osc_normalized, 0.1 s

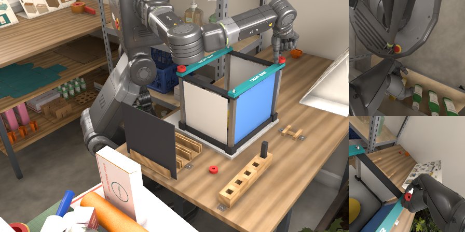R 370 -472 1071, -1 0 -100, 74 67 0, 9, tips 15 30 124, 15 64 125, 7 44 67, -10 42 60, -22 40 54. L 55 309 389, 14 72 -68, -8 69 72, 27, tips 15 -17 124, 15 -76 126, 7 -44 74, -10 -40 66, -21 -39 59. Base. Camera -323 -1467 1629, 24 79 -56, 95 -32 -5

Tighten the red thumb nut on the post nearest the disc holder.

[0.003, -0.002, 0.001, 0.000, 0.002, -0.093, 0.87, 0.000, 0.000, 0.000, 0.000, 0.000, 0.000, 0.000, 0.000, 0.000, 0.000, 0.000, 0.000, 0.000, 0.000, 0.000, 0.000, 0.000, 0.000, 0.000, 0.000, 0.000, 0.44, 0.000, 0.000, 0.000, 0.000, 0.000, 0.000, 0.000, 0.000, 0.000, 0.000, 0.000, 0.000, 0.000, 0.000, 0.000, 0.000, 0.000, 0.000]
